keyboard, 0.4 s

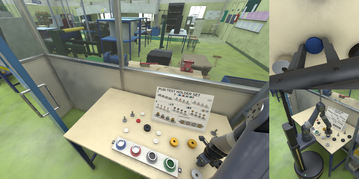R 413 738 218, -1 100 0, 92 1 39, 37. Base. Camera 753, 0 61 80, 100 0 0

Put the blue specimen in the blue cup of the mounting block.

> r2 x2
